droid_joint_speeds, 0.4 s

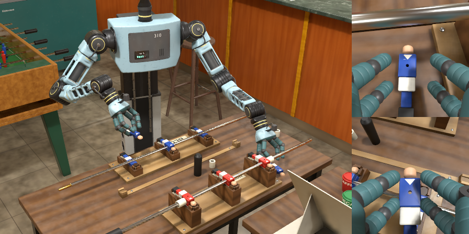R joints 5 41 -8 130 49 -73 90, 487 -186 1038, 58 40 -70, 57 -82 0, 21, tips 19 -19 131, 19 19 131, -19 19 131, -19 -20 131. L joints 27 21 -9 68 15 -49 102, 671 367 892, 69 11 -71, 16 -99 1, 42, tips 19 29 131, 19 -29 131, -19 -29 131, -19 29 131. Torso joints 785. Base. Camera 1984 -539 1922, -83 30 -48, 34 94 0

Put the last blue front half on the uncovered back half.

[0.00, 0.00, 0.00, 0.00, 0.00, 0.00, 0.00, 0.80, 0.000, 0.000, 0.000, 0.000, 0.000, 0.000, 0.000, 0.000, 0.000, 0.000, 0.000, 0.000, 0.18, -0.06, -0.04, -0.45, 0.05, 0.29, -0.14, 0.62, 0.000, 0.000, 0.000, 0.000, 0.000, 0.000, 0.000, 0.000, 0.000, 0.000, 0.000, 0.000, 0.000, 0.000, 0.000, 0.000]
